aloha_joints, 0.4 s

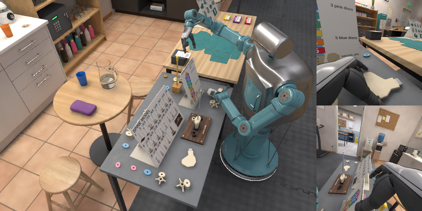R joints 97 70 -53 92 121 -84 2, 485 -309 1115, -20 42 -88, 82 57 9, 53, tips 15 0 124, 15 93 125, 6 44 74. L joints 40 -3 -78 89 34 -42 51, 282 -255 734, -47 -52 -71, -74 67 0, 72, tips 15 12 123, 15 -105 124, 6 -44 75. Torso joints 217. Base. Camera 871 1022 1988, -8 -70 -71, -99 15 -4
[0.699, -0.051, -1.354, 1.545, 0.591, -0.731, 0.884, 0.75, 0.015, 0.012, 0.123, 0.015, -0.105, 0.124, 0.006, -0.044, 0.075, 1.691, 1.230, -0.917, 1.603, 2.112, -1.462, 0.030, 0.55, 0.015, 0.000, 0.124, 0.015, 0.093, 0.125, 0.006, 0.044, 0.074, 0.217, 0.000, 0.000, 0.000]

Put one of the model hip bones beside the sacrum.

[0.699, -0.051, -1.354, 1.545, 0.591, -0.731, 0.884, 0.43, 0.015, 0.001, 0.124, 0.015, -0.093, 0.125, 0.006, -0.043, 0.075, 1.691, 1.230, -0.917, 1.603, 2.112, -1.462, 0.031, 0.56, 0.015, 0.000, 0.124, 0.015, 0.094, 0.125, 0.006, 0.044, 0.074, 0.217, 0.000, 0.000, 0.000]
